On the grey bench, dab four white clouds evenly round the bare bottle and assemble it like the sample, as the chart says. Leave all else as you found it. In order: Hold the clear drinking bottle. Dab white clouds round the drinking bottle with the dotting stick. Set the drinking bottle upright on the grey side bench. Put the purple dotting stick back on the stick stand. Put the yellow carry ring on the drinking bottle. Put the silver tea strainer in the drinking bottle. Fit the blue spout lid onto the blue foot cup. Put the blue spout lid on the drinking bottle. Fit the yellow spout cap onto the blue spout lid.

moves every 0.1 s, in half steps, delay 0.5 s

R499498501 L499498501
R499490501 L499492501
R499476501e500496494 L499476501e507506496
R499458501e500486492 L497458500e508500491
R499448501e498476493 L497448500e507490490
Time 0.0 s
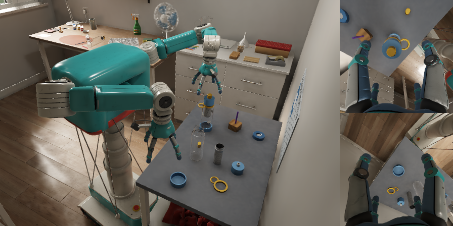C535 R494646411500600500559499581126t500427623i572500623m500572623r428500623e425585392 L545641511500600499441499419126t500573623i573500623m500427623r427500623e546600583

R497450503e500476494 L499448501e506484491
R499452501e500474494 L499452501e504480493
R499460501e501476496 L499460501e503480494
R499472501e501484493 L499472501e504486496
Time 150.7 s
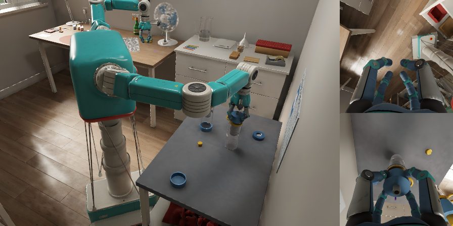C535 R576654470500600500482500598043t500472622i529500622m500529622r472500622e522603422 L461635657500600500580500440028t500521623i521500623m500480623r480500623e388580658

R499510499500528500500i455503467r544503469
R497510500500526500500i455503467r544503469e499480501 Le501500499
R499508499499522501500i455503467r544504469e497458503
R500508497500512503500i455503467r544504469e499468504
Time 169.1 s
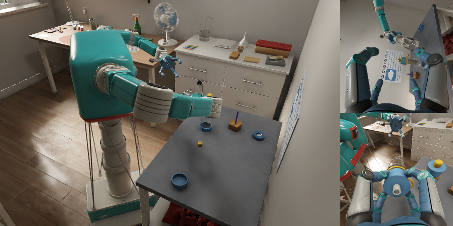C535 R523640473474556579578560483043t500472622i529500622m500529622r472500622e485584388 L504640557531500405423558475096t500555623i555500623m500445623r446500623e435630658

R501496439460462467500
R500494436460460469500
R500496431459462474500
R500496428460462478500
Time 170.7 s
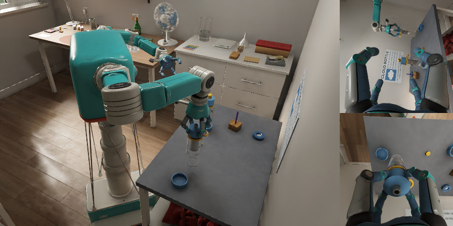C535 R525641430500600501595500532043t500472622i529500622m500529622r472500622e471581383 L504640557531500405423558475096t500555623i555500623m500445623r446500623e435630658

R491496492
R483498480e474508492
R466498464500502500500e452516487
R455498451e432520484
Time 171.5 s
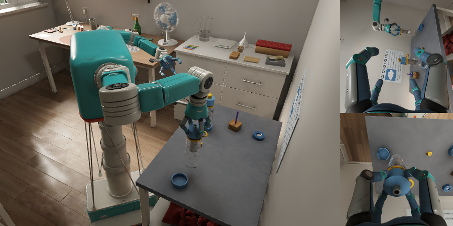C535 R522641426500600500595500532043t500472622i529500622m500529622r472500622e465583381 L504640557531500405423558475096t500555623i555500623m500445623r446500623e435630658

R491496492
R497496497
R499496499500502500500
hold
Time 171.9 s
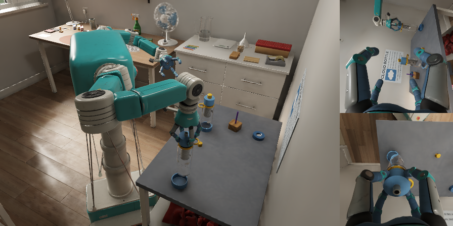C535 R513642416500600500595500531043t500472622i529500622m500529622r472500622e451586379 L504640557531500405423558475096t500555623i555500623m500445623r446500623e435630658

hold
hold
R509502506497500506500
R517508511493500513500
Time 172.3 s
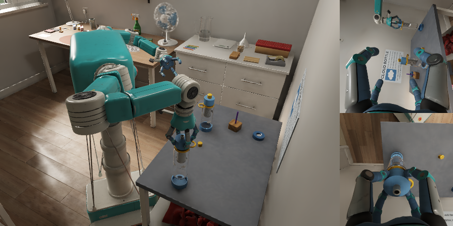C535 R512642415500600500595500531043t500472622i529500622m500529622r472500622e449586379 L504640557531500405423558475096t500555623i555500623m500445623r446500623e435630658

R529514517489500520500
R534520519488500524500
R531520519489500523500
R526516517489500520500
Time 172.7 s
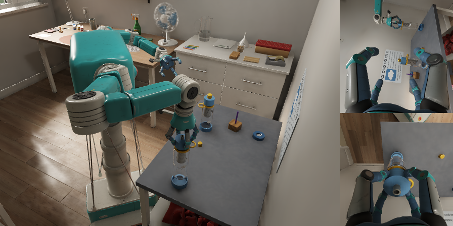C535 R512642415499600499595501530043t500472622i529500622m500529622r472500622e451586380 L504640557531500405423558475096t500555623i555500623m500445623r446500623e435630658

R517516511493500513500
R507516504497500506500
R500512500
R500508500
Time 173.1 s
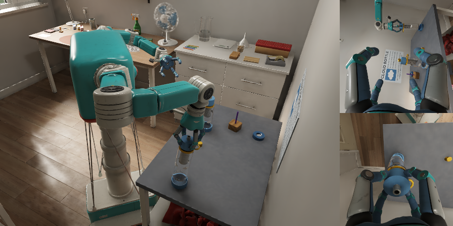C535 R519647419483598491594519529043t500472622i529500622m500529622r472500622e470583383 L504640557531500405423558475096t500555623i555500623m500445623r446500623e435630658

R504502504
R509498506
R499494499503500494500
R486494492507500487500
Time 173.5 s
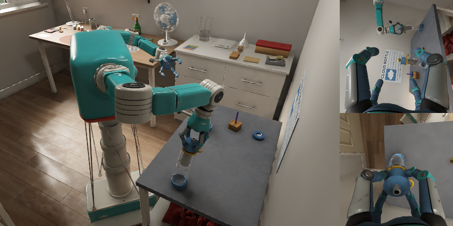C535 R521650420476596488592526528043t500472622i529500622m500529622r472500622e477583385 L504640557531500405423558475096t500555623i555500623m500445623r446500623e435630658

R476494488508500483500
R473496488508500483500
R473498488508500483500
R473500488510500484500
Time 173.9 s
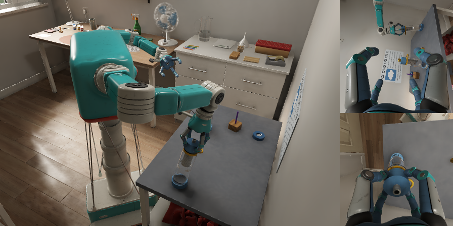C535 R522651420479597490593523529043t500472622i529500622m500529622r472500622e477583385 L504640558531500405423558475096t500555623i555500623m500445623r446500623e435630658

R473502488510500484500e433514488
R474502489507500484500
R484500493
hold
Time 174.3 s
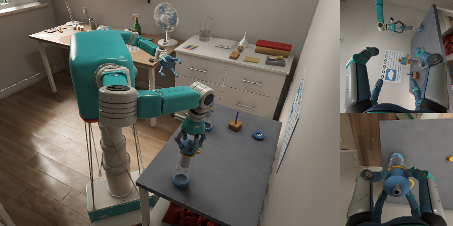C535 R517651418492600496595509530043t500472622i529500622m500529622r472500622e464583381 L504640557531500405423558475096t500555623i555500623m500445623r446500623e435631658

R500496500500500500500
hold
R497496500
hold
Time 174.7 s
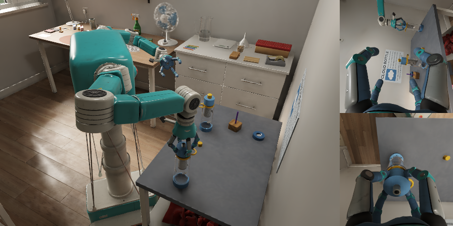C535 R513653416501600500595499530043t500472622i529500622m500529622r472500622e452585380 L504640557531500405423558475096t500555623i555500623m500445623r446500623e435630657

R500500500
R500504500
R499506499
R497506500
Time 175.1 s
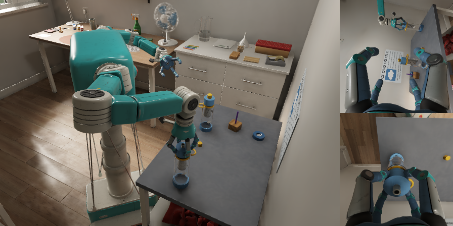C535 R513653416501600500595499530043t500472622i529500622m500529622r472500622e452585380 L504640557531500405423558475096t500555623i555500623m500445623r446500623e435630657

R499508499
R499508499501504501500
R499508499501522501500
R499510499500548500500
